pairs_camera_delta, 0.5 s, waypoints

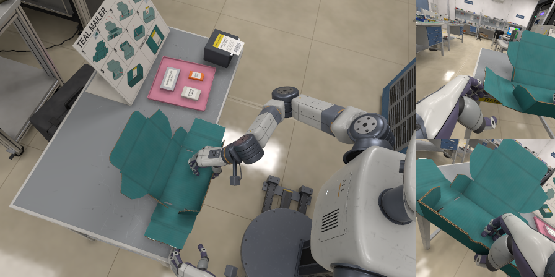R -13 120 1034, -15 54 83, -96 -26 0, 44, tips 16 15 124, 21 68 125, 4 80 123, -12 74 121, -28 73 109. L -57 335 910, -13 -41 90, 99 2 15, 52, tips 15 -13 125, 21 -79 125, 4 -81 125, -12 -81 122, -27 -83 109. Base. Camera 994, 7 -44 -89

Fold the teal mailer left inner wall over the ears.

R: position x=+1 y=+7 z=+12 rotation rx=-1.0 ry=+2.0 rz=-1.0 grip=-1 thumb thumb_x=+0 thumb_y=+3 thumb_z=+0 index index_x=+0 index_y=+1 index_z=+0 middle middle_x=+0 middle_y=+2 middle_z=+2 ring ring_x=+0 ring_y=-4 ring_z=+1 little little_x=+0 little_y=+0 little_z=+0 | L: position x=-51 y=-57 z=-19 rotation rx=-0.8 ry=-12.2 rz=+9.5 grip=+1 thumb thumb_x=+0 thumb_y=+0 thumb_z=+0 index index_x=+0 index_y=-1 index_z=+0 little little_x=+0 little_y=+0 little_z=+0 | base forward=+0 left=+0 turn_left=+0.0
